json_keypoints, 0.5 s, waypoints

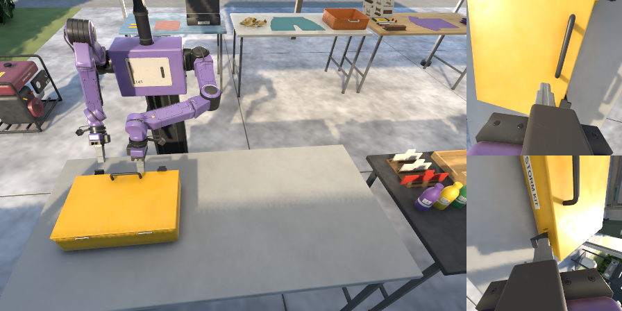R 450 -231 141, 60 1 -80, 80 -1 60, 0. L 571 -28 189, 18 -11 -98, -98 1 -18, 0. Base. Camera 1343 246 999, -71 11 -70, 12 99 3
{"right": {"points": [378.9, -232.7, 237.2, 442.4, -231.2, 134.9, 458.4, -231.5, 146.8]}, "left": {"points": [549.9, -14.1, 306.4, 561.5, -27.8, 187.3, 581.1, -27.9, 190.9]}, "base": [0.0, 0.0, 0.000]}

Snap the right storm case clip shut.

{"right": {"points": [336.3, -255.1, 161.7, 415.9, -254.8, 71.4, 430.0, -255.0, 86.0]}, "left": {"points": [577.1, -40.1, 286.8, 586.9, -57.4, 168.0, 606.7, -57.6, 171.3]}, "base": [0.1, 0.0, 0.000]}
